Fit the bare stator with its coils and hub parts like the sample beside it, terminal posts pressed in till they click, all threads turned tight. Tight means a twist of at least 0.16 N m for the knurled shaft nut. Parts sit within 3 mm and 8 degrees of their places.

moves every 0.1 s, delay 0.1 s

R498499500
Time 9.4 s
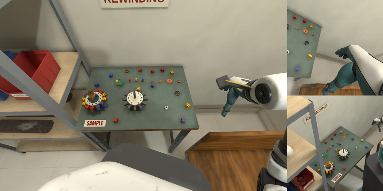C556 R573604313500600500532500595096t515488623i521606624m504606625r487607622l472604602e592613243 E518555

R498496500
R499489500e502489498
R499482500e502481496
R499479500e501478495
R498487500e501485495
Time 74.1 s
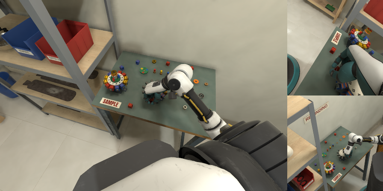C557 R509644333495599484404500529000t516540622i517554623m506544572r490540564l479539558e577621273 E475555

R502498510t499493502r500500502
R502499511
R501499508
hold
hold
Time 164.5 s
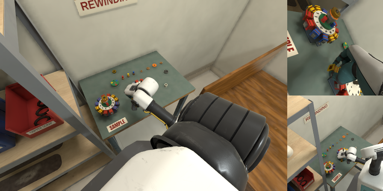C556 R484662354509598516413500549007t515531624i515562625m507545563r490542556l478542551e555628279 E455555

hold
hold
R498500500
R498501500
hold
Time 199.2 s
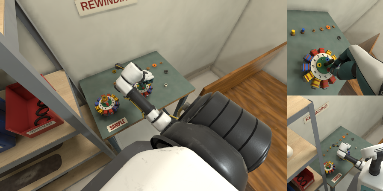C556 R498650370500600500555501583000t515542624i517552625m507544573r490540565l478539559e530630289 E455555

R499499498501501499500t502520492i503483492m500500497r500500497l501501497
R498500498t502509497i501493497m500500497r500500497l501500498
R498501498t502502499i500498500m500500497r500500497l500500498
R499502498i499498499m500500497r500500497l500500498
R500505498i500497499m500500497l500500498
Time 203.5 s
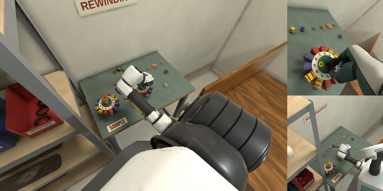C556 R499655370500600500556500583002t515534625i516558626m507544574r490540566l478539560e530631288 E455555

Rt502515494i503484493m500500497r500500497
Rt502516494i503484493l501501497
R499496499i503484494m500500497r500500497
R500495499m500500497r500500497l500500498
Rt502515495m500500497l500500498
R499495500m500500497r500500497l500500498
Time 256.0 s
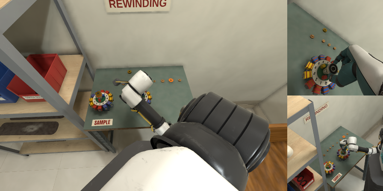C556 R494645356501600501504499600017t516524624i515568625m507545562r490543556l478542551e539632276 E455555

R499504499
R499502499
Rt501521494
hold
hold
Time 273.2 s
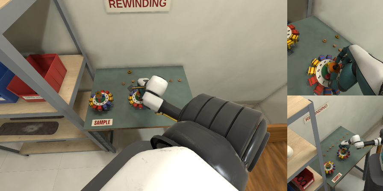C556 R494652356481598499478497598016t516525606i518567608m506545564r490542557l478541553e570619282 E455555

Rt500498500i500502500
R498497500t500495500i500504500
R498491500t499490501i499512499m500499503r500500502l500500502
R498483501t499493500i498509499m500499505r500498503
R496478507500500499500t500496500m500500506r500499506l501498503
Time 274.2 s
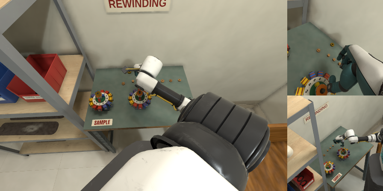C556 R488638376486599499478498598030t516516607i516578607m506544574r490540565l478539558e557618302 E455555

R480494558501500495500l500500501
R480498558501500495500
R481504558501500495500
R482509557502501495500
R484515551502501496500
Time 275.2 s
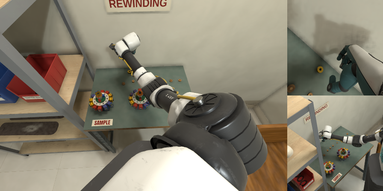C556 R474649423499600499477501597030t516516607i516578607m506544574r490540566l478539559e510606325 E455555

R500501499
hold
hold
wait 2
R501498498
hold
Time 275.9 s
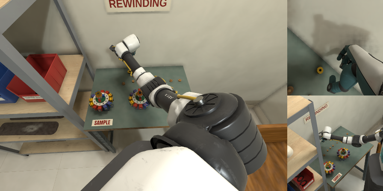C556 R474650423499600500477500597030t516516607i516578607m506544574r490540566l478539559e510606324 E455555

hold
hold
R501500499
R501507499e500508501
R500516498e500517501
R500525498e499523501
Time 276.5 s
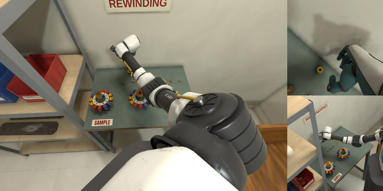C556 R474651423499600500477499597030t516516607i516578607m506544574r490540566l478539559e511608324 E455555

R500522499e499522501
R500519499e500521502
R500516498e500521502
R500515498e501521502
R500510498e501520503
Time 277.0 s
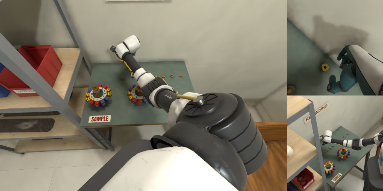C557 R475652422499600500477500597030t516516607i516578607m506544574r490540566l478539559e512608323 E455555

Re501514503
R500497499
hold
hold
hold
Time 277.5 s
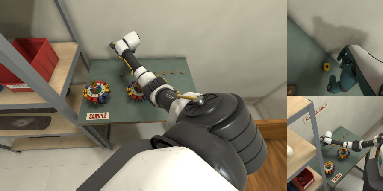C557 R476649421499600500478499597030t516516607i516578607m506544574r490540566l478539559e513607323 E455555

hold
Rt501498504i500503506m500500505
Rt502492512i501512514m499505523
Rt502482516i502522516m498525542
Rt498476512i504523510m499549543
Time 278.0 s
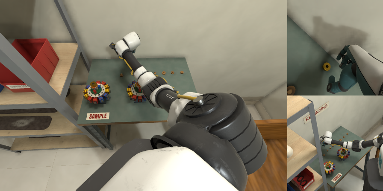C557 R476649421499600500477500597040t517511615i516587618m506545589r490540566l478539559e513607323 E455555

Rt498480505i506511504m499551529
Rt498490500i506505500m502537509
Rt499496499m502520501
Rm502510499
hold
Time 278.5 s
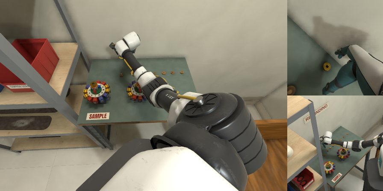C557 R476649421499600500477500597096t515488623i523605624m506603626r490540566l478539559e513607323 E455555

R500498499t500505501i500493501m500494500
R498500504500501499500t500512501i500486501m500488500
R496502508t500514501i500487500m500488500
R495506508t500513500i500489500m500488500
R497510508t500512500i500489500m500489499
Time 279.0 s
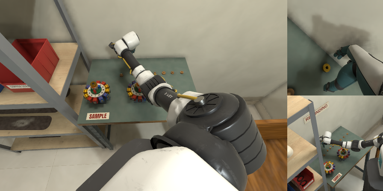C557 R475650423500600501478499598075t515500624i523591625m506590626r490540566l478539559e510605325 E455555

R498509506t500513500i500487500m500488499
Rt500513500i500489500m500494500
R500501502498500499500t500502500i501500500m500499500
Rt500505500i500499500m500498500r500500498l501500499
Rt500506499i500497499m500498499r500500497l501500497
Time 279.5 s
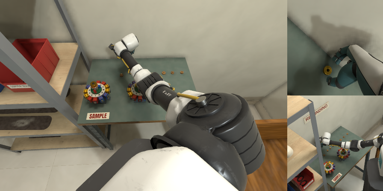C557 R474653425500600501478499598047t515514624i524579626m507573625r490540566l478539559e508603326 E455555

hold
Rt500506500i500495500r500500497
R501503499t500499501i500499501m500505501r500500502l500500502
R500511500m500507502l500500502
R500516500498500500500m499507501
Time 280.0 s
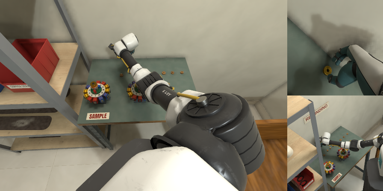C557 R474653425500600501478499598036t515521624i523574625m507570624r491540563l479539557e508603326 E455555

R500516501m499507501l500500501
R501513501t500501500i500498500m499505501
R501508501m499505501
R501504501t500506500i500494500m500495500
Rt500506500i500494500m500494500
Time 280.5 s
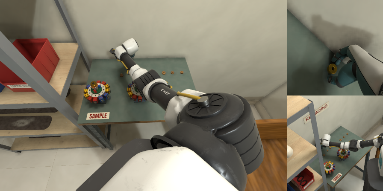C557 R474661426500600500478500598038t515520625i523573626m506572626r491540565l479539559e505601327 E455555

R500501500t500506500i500494500m500494500
Rt500505500i500494500m500494500
R500499497t500500499i500494500m500494500
Ri500494499m500499499
Rt500506499i500498499m500498499
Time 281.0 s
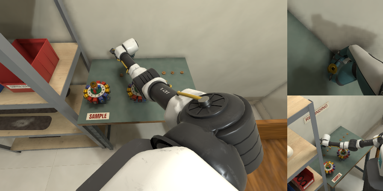C557 R474661426500600499478501598025t515524625i524565626m506563626r491540565l479539559e504600327 E455555

Rt501515497i500497499m500496498r499500498l500500499
Rt502521495i499495498m500492497r500500497l500500497
Rt502520495i499493498
R500497498t501518495i499492497m499491496r500500497
R500494498r500500497l501501498
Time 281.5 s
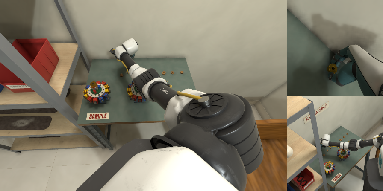C557 R474662425500600499478501598022t516527624i524565625m506564625r490540563l479539556e505600327 E455555

R500488498501500497500l501501498
R499481498502500491500i498492498r500500497l501501498
R497478498504500483500l500500498
R496477498506500475500r500501497l500500498
R497481497
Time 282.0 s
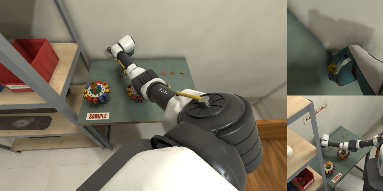C557 R474655425518598503479501598022t515527624i524565625m505563625r490540559l479540553e499598326 E455555

R500485498499500505500l500501498
R506491500496500520500r499501499
R506494500495500522500
R503497499497500515500
R500497498499500507500r500501499
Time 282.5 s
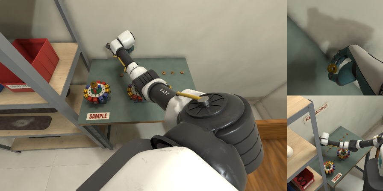C557 R475650425504600499479501598022t515527624i523565625m505563625r490542557l478541551e507601326 E455555

hold
hold
hold
R499488496500497500500
R497478491500492500500
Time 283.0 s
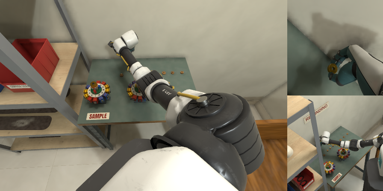C557 R474650425501600499478501598022t515527624i523565625m505563625r490542556l478541551e508602326 E455555

R494473483500484500500
R492476475500477500500
R490482471500474501500
R490489471500474501500
R491494476499477500500
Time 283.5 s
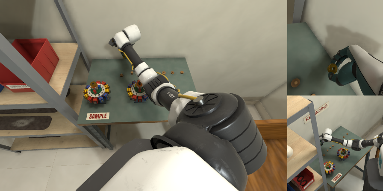C557 R470640415500600500446500584022t515527624i523565625m505563625r490542556l478541551e517608323 E455555

R494497482499483500500
R496498490500491500500
R499498495500497500500
hold
hold
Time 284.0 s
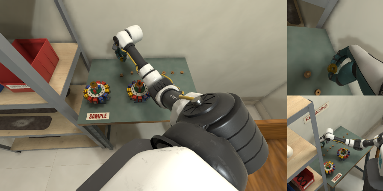C557 R468639409501600499430501571022t515527624i523565625m505563625r490542556l478541551e519608323 E455555

R500498499t500517495m501491496r500501500 B499501499
B493505490
B483514474
B473523458
B465530447
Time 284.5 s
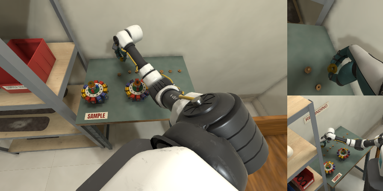C557 R468640407501600499430501571022t515527624i524565625m507564625r490543556l478541551e523609317 E455555

B462533443
B464531447
B471524457
B481516471
B493506488
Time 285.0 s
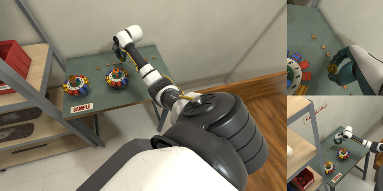C556 R468638410500600500430500571022t515527624i524564625m507564625r490543556l478541551e519608325 E455555

hold
hold
hold
hold
hold
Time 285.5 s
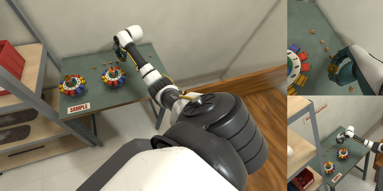C557 R468640409501600499430501571022t515527624i524564625m507564625r490543556l478541551e520608322 E455555

hold
hold
hold
hold
R500496498
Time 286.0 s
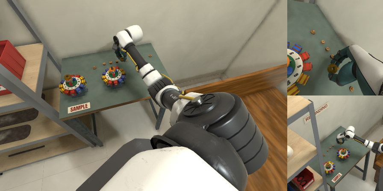C557 R468639409501600499430501571022t515527624i524564625m507564625r490543556l478541551e519608323 E455555

R500486495500498500500
R498474492500494500500
R495465484500485500500
R492463475500477500500
R490469469500472500500
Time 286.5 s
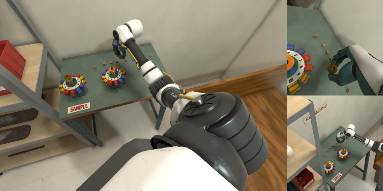C557 R467629405501600499420501560022t515527624i524564625m507564625r490543556l478541551e521606325 E455555

R490477468500471500500
R490486468500470500500
R489491468500470501500
R489496467499470501500
R490500468499471500500
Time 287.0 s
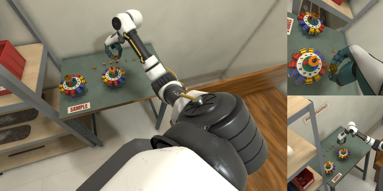C557 R462620390500600501401500517022t515527624i524564625m507564625r490543556l478541551e523605326 E455555

R491504474500476500500
R493507480500482500500
R497505489499490500500
R499501495t502517496m499490496
hold
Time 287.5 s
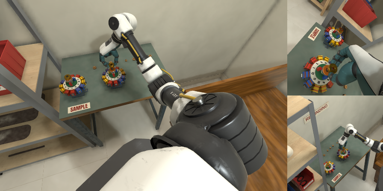C557 R458623379500600500402500479022t515527624i524564625m507564625r490543556l478541551e519606325 E455555

hold
R500500499
R500503499
R500505498
R500505498
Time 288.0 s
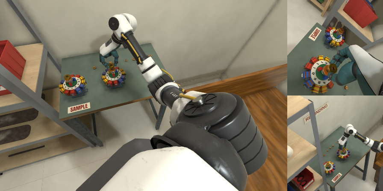C557 R458624379500600500402500479022t516527625i524564625m506563625r490543556l478541551e519606325 E455555

R499504499
R500504499
hold
hold
R501499498500521499500t500517495
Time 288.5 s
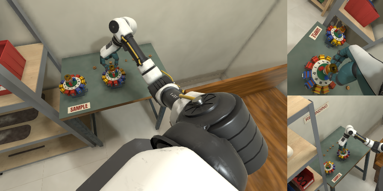C557 R458627379500600500402500479022t516527625i524565625m506563625r490543556l478541551e519607324 E455555

R501499498500543499500
R501499498500552500500
R501499498500552501500
R500499498500553500500
R500499498501550500500t501512497i499493499m500492497
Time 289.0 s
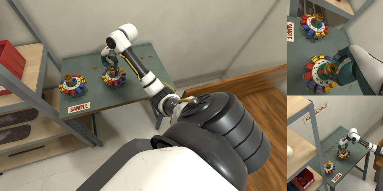C557 R458627379500600499415500553022t515528624i524565625m506564625r490543556l478541551e518619311 E455555

R500499498501532500500t500504499i500498499m500497499
R500498498500513499500t500499500i500501500m500501500
Rt501497500i500504500m500503500
R499498499500499500500t501495500i500505500m500504500
R491499499501494500500t501488500i499513500m500513500r500498503l500500503
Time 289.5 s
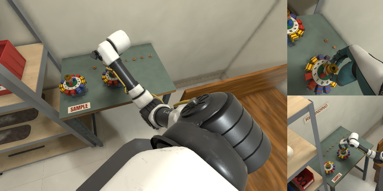C557 R458627379500600499441501581026t514526624i524567626m506566626r490543556l478541551e512621306 E455555

R482499501501489500500t501491500i500510500m500511500r500497504l500499503
R475499506500487500500i500506500m500507500r500498506l501498506
R475499512500486500500t500499500l500499503
R484498516500486500500t499504500l500500503
R497498517501486500500t497507500r500500502l500500502
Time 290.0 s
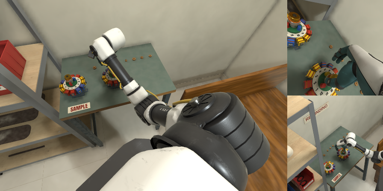C557 R448627383500600499426501567051t519511625i524578626m506577626r490541562l478540556e505616311 E455555

R510498513501486500500t494506500r500500502
R518498507501486500500t491503499r500500502
R521499496500486500500t491497500r500500502l500500501
R519500486500486500500t493493500
R511500478500486500500t497490501
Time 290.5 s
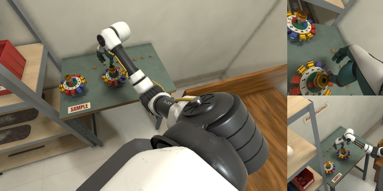C557 R453627386500600500411500546037t511525623i524578626m506577626r490540565l478540559e516614316 E455555

R502499475500486500500t501490501r500500501
R491498478500486500500t504494500l501499501
R484498482500486500500t506498500
R480498491500486501500t505501500
R481499500500486501500t504505500
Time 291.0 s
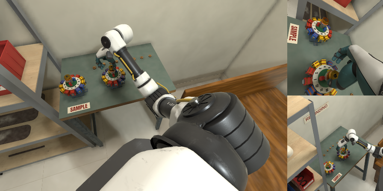C557 R450627376500600500403500522053t513509624i524578626m506577626r490540566l479539560e513615315 E455555

R486499509500487500500t501507500
R492498514500487500500t498509500
R503498516500486500500t492508500
R513499515501486500500t489504500
R520500507501486500500t490498500
